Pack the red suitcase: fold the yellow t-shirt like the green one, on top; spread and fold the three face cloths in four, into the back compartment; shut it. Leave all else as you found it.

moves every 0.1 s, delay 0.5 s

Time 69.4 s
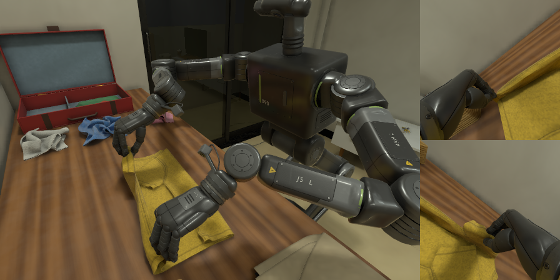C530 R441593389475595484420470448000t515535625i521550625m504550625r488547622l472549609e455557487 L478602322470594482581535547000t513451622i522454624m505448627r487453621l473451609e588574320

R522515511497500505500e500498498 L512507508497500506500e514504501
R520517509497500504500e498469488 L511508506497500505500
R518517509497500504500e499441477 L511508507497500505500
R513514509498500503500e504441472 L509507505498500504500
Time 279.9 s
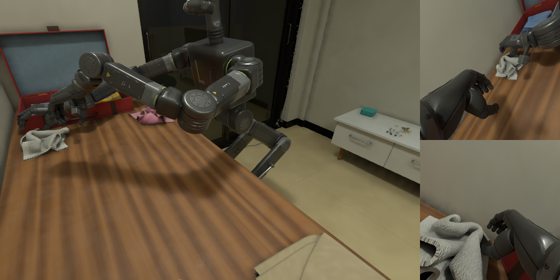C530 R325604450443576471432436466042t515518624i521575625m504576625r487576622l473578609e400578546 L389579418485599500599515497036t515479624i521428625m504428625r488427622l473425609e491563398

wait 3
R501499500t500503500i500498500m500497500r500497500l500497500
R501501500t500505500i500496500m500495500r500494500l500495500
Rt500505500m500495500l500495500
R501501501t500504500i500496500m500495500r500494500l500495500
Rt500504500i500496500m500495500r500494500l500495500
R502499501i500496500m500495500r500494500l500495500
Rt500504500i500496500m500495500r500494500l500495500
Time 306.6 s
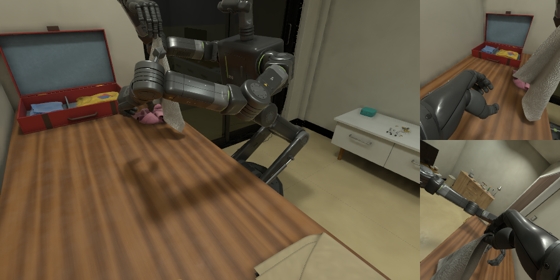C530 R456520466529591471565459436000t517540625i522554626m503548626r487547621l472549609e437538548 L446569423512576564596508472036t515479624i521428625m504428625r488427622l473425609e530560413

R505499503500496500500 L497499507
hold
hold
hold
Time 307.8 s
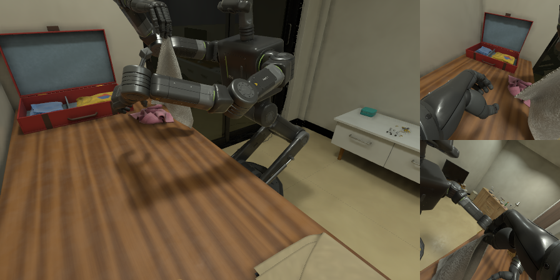C530 R462520468537591482581459458000t517540625i522554626m503548626r487547621l472549609e441537539 L438570433516570570596506472036t515479624i521428625m504428625r488427622l473425609e522561419

hold
hold
hold
hold
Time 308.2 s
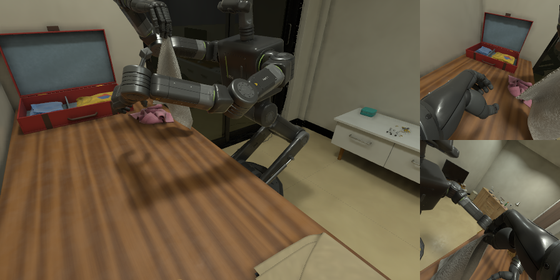C530 R462520468537591482581459458000t517540625i522554626m503548626r487547621l472549609e441537539 L438570433516570570596506472036t515479624i521428625m504428625r488427622l473425609e522561419

hold
hold
hold
hold
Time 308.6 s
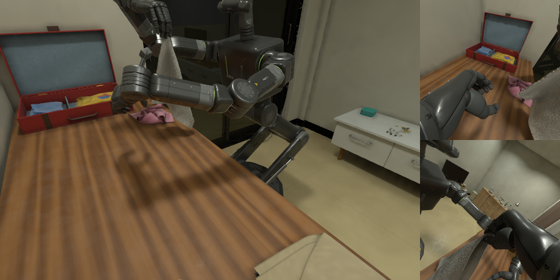C530 R462520468537591482581459458000t517540625i522554626m503548626r487547621l472549609e441537539 L438570433516570570596506472036t515479624i521428625m504428625r488427622l473425609e522561419

hold
hold
hold
hold
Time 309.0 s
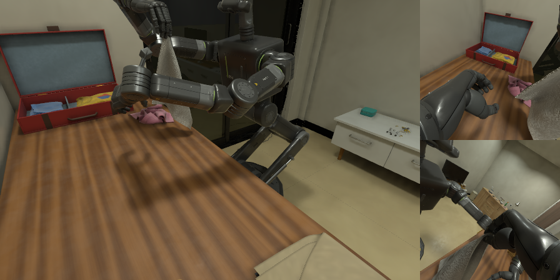C530 R462520468537591482581459458000t517540625i522554626m503548626r487547621l472549609e441537539 L438570433516570570596506472036t515479624i521428625m504428625r488427622l473425609e522561419

hold
hold
hold
hold
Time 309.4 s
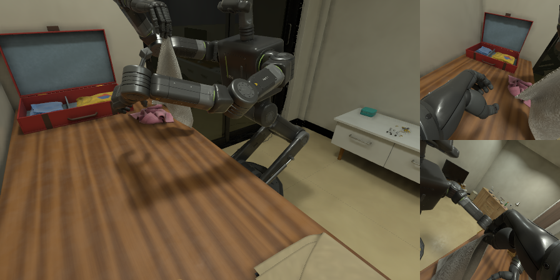C530 R462520468537591482581459458000t517540625i522554626m503548626r487547621l472549609e441537539 L438570433516570570596506472036t515479624i521428625m504428625r488427622l473425609e522561419

hold
hold
hold
hold
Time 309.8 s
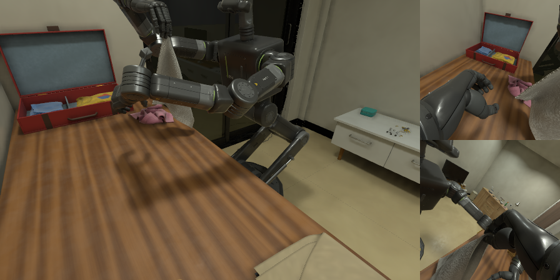C530 R462520468537591482581459458000t517540625i522554626m503548626r487547621l472549609e441537539 L438570433516570570596506472036t515479624i521428625m504428625r488427622l473425609e522561419

hold
hold
hold
hold
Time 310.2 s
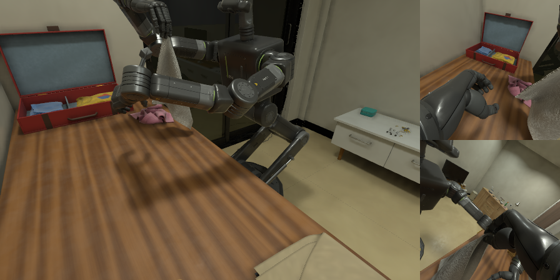C530 R462520468537591482581459458000t517540625i522554626m503548626r487547621l472549609e441537539 L438570433516570570596506472036t515479624i521428625m504428625r488427622l473425609e522561419

hold
hold
hold
hold
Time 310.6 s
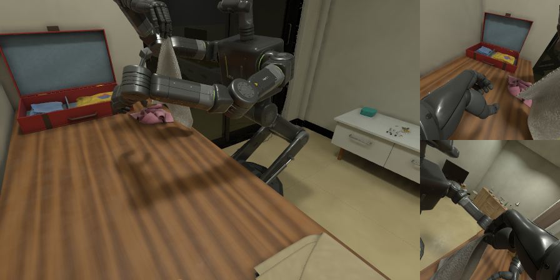C530 R462520468537591482581459458000t517540625i522554626m503548626r487547621l472549609e441537539 L438570433516570570596506472036t515479624i521428625m504428625r488427622l473425609e522561419

hold
hold
hold
hold
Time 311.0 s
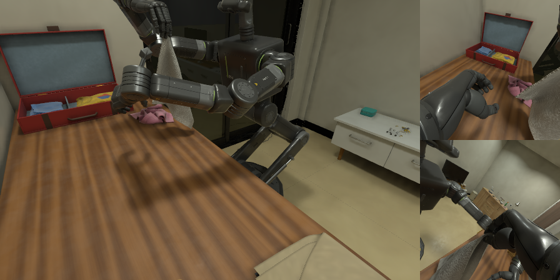C530 R462520468537591482581459458000t517540625i522554626m503548626r487547621l472549609e441537539 L438570433516570570596506472036t515479624i521428625m504428625r488427622l473425609e522561419

hold
hold
L503500506500500499500
L504500511501500498500
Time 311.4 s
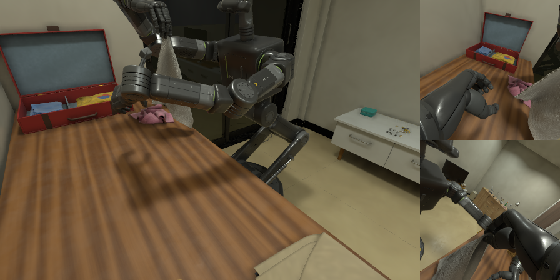C530 R462520468537591482581459458000t517540625i522554626m503548626r487547621l472549609e441537539 L438570433516570570596506472036t515479624i521428625m504428625r488427622l473425609e522561419

L506501516502501497500
L507501519503501497500
L508503522503501497500
L508503522503501497500
L507503522503502497500
L507502522503502497500
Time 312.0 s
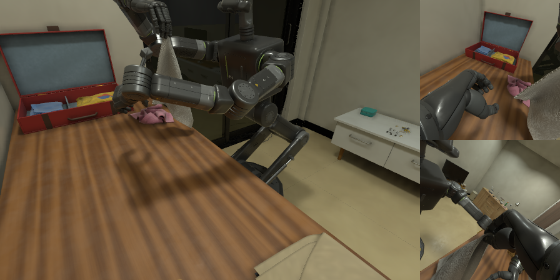C530 R462520468537591482581459458000t517540625i522554626m503548626r487547621l472549609e441537539 L439571435517569570596504472036t515479624i521428625m504428625r488427622l473425609e523562418

L507502522503501498500e506508498
L507503522
L507504522
L507503522
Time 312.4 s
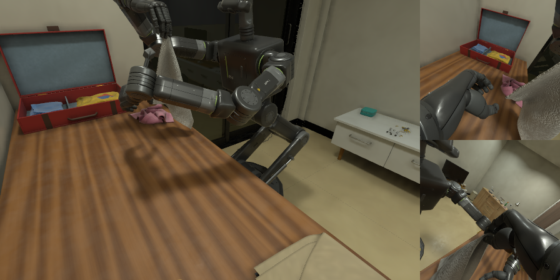C530 R462520468537591482581459458000t517540625i522554626m503548626r487547621l472549609e441537539 L442572443521566573596502471036t515479624i521428625m504428625r488427622l473425609e526566417

L506502518
L504502513
L502500507
hold
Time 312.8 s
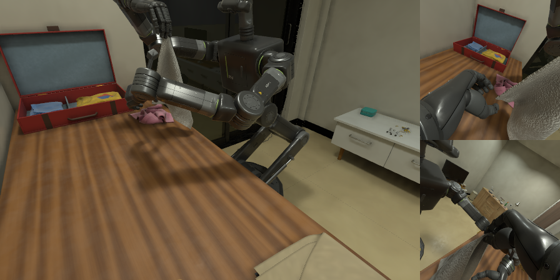C530 R462520469537591481581459458000t517540625i522554626m503548626r487547621l472549609e441537539 L444573450524562574595500469036t515479624i521428625m504428625r488427622l473425609e528570416

hold
hold
Lt500498500m500501500r500501500l500501500
Lt500495500i500503500m500505500r500505500l500505500
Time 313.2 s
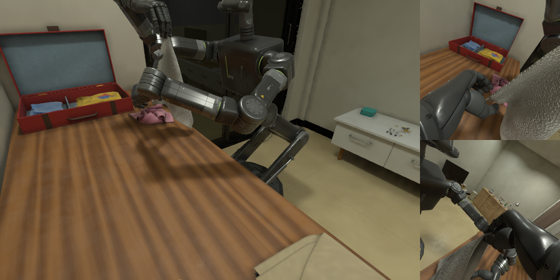C530 R462520469537591481581459458000t517540625i522554626m503548626r487547621l472549609e441537539 L447574458524562575595500469036t515479624i521428625m504428625r488427622l473425609e530573416

Lt500495500
Lt500495500i500503500m500505500r500505500l500505500
Lt500496500i500503500m500505500r500505500l500505500
Lt500496500i500503500m500504500r500505500l500505500
Lt500496500i500503500m500505500r500505500l500505500
Lt500496500i500503500m500505500r500505500l500505500
Lt499496500i500503500m500505500r500505500l500505500
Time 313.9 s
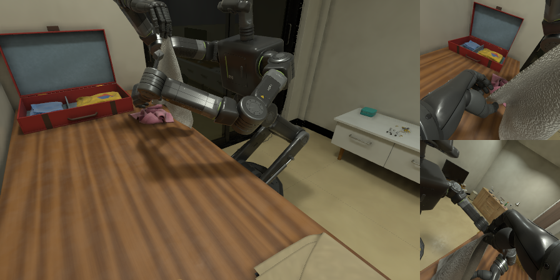C530 R462520469537591482581459458000t517540625i522554626m503548626r487547621l472549609e441537539 L447575458524562575595500469030t515475624i521430625m504431625r488431622l473429609e530573416

Lt499496500i500503500m500505500r500505500l500505500
Lt500495500i500503500m500505500r500505500l500505500
Lt500495500i500503500m500505500r500505500l500505500
Lt500495500i500503501m500505500r500505500l500505500
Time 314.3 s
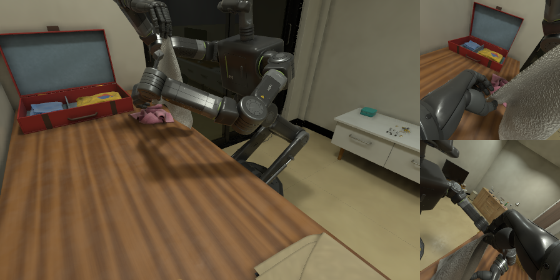C530 R462520469537591482581459458000t517540625i522554626m503548626r487547621l472549609e441537539 L447575458524562575595500469021t516471624i521433625m504436625r488436622l472435609e530573416

Lt500495500i500503501m500505500r500505500l500505500
Lt500495500i500504500m500505500r500505500l500505500
Lt500495500i500506500m500505500r500505500l500505500
Lt500493500i500506500m500506500r500505500l501504500
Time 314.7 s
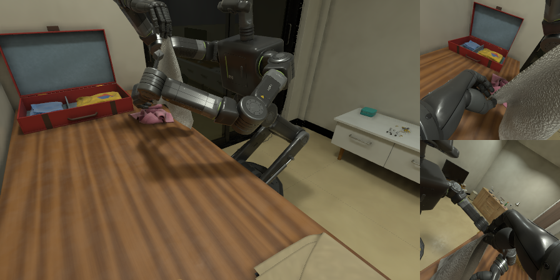C530 R462520469537591482581459458000t517540625i522554626m503548626r487547621l472549609e441537539 L447575458524562575595500469013t515467625i521436625m504442625r488442622l472440609e530573416

Lt500493499i500506500
Lt500494499i500508499
Lt500497498i500509498m501504498
Lt500495498
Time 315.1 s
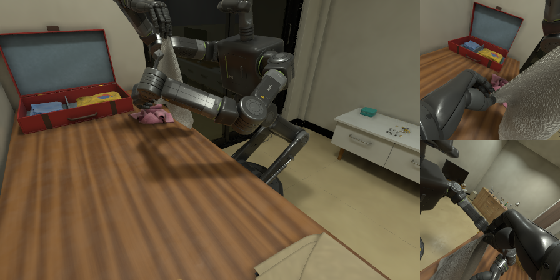C530 R462520469537591482581459458000t517540625i522554626m503548626r487547621l472549609e441537539 L447575458524562575595500469002t515461625i521440626m504448626r488448622l472447609e530573416

Lt500486496i499505498m501505497
Lt501480495i499506497m501505497
Lt501478494i499508497m501506497
Lt501479494
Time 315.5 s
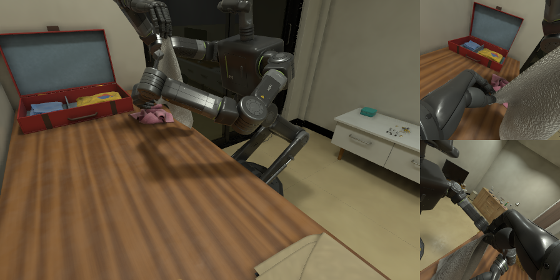C530 R462520469537591482581459458000t517540625i522554626m503548626r487547621l472549609e441537539 L447575458524562575595500469000t515461626i521445627m503450627r488453622l473451609e530573416

L501499502
hold
hold
hold
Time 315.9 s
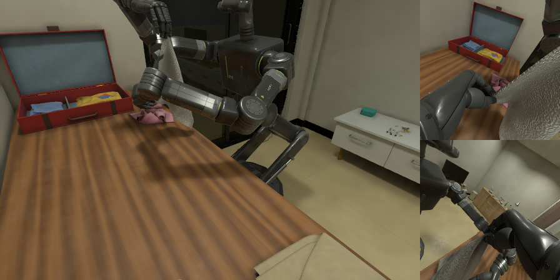C530 R462520469537591482581459458000t517540625i522554626m503548626r487547621l472549609e441537539 L447575458524562575595500469000t515462626i522447626m504451627r488453622l473451609e530573416

L501498502
hold
hold
hold
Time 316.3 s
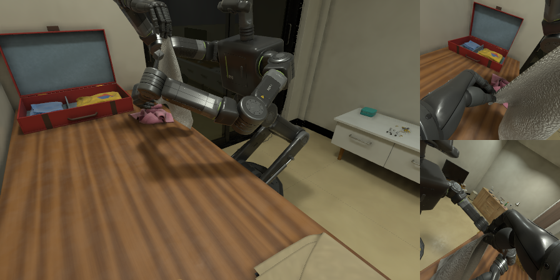C530 R462520469537591482581459458000t517540625i522554626m503548626r487547621l472549609e441537539 L447575458524562575595500469000t516459626i522445627m504450627r488453622l473451609e531573416

hold
hold
hold
hold
hold
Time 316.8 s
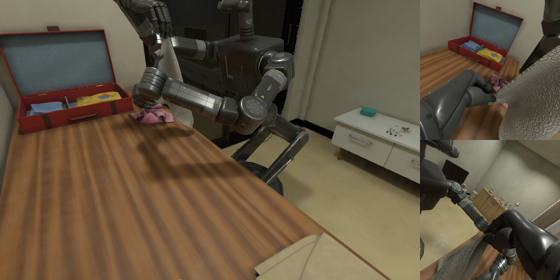C530 R462520469537591482581459458000t517540625i522554626m503548626r487547621l472549609e441537539 L447574459524562575595500469000t516459626i522445627m504450627r488453622l473451609e531573416

hold
hold
hold
hold
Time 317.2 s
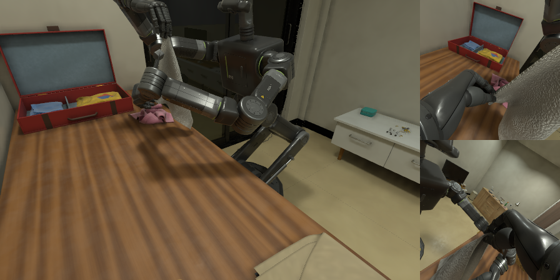C530 R462520469537591482581459458000t517540625i522554626m503548626r487547621l472549609e441537539 L447574459524562575595500469000t516459626i522445627m504450627r488453622l473451609e531573416

hold
hold
hold
hold
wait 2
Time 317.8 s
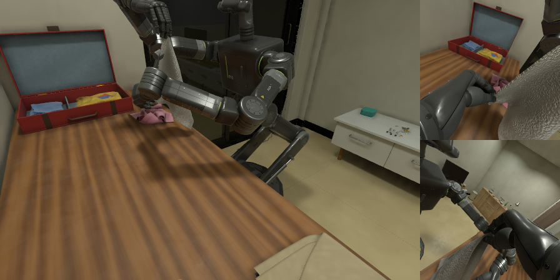C530 R462520469537591482581459458000t517540625i522554626m503548626r487547621l472549609e441537539 L447574459524562575595500469000t516459626i522445627m504450627r488453622l473451609e531573416

hold
B500503498
B499513491
B498526480
B497540470
B497551464
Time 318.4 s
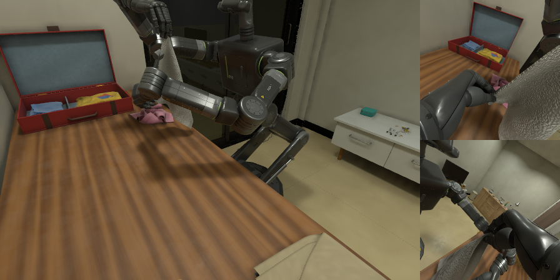C530 R462520469537591482581459458000t517540625i522554626m503548626r487547621l472549609e441537539 L447574459524562575595500469000t516459626i522445627m504450627r488453622l473451609e531573416

B496558459
L501500499 B496560456
B497558457
B498553461
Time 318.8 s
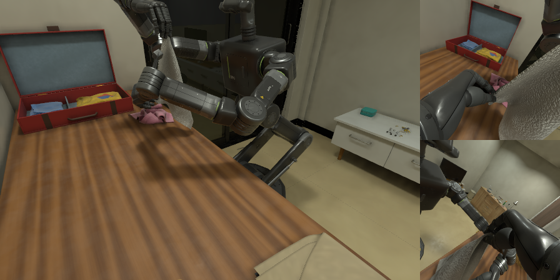C530 R463520468536591480579459455000t517540625i522554626m503548626r487547621l472549609e444537538 L447574458527562573594500466000t516459626i522445627m504450627r488453622l473451609e530573412

B498546466
B497534474
B498520485
hold
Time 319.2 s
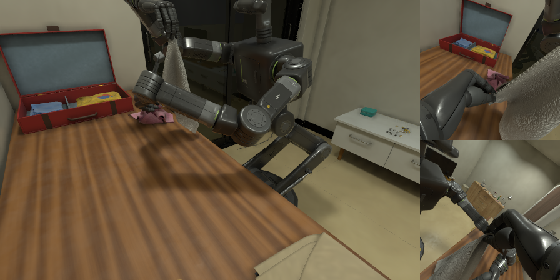C530 R470520458533591476573459446000t517540625i522554626m503548626r487547621l472549609e458537532 L453575451535562570589500455000t516459626i522445627m504450627r488453622l473451609e529573397

hold
hold
hold
hold
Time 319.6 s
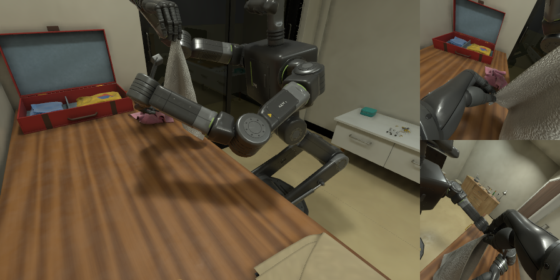C530 R473520451531591474568459439000t517540625i522554626m503548626r487547621l472549609e469537526 L455575445542562567585500447000t516459626i522445627m504450627r488453622l473451609e526573385

hold
hold
hold
hold
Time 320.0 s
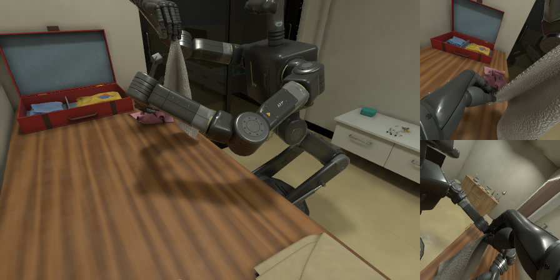C530 R472520453531591473568459439000t517540625i522554626m503548626r487547621l472549609e470537526 L455575447542562566585500447000t516459626i522445627m504450627r488453622l473451609e526573384

hold
hold
R503496505500501502500 L498494502498501502500
R506493510501503503500e498494513 L494488503496502504500
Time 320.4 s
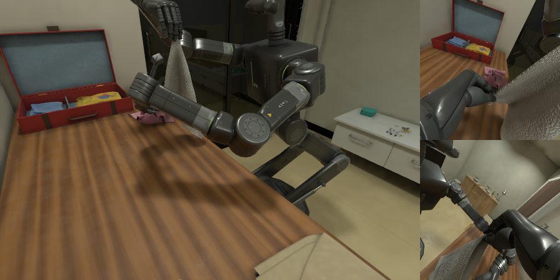C530 R473520452531591473568459439000t517540625i522554626m503548626r487547621l472549609e470537525 L456575446542562566585500447000t516459626i522445627m504450627r488453622l473451609e526574384

R509490517502505505500e497490521 L489480504493503506500
R510490522503506506500e498491527 L486477505491503507500
R510491524503506508500e499492527 L484474505490503508500
R510493525503507508500 L484475505490504508500
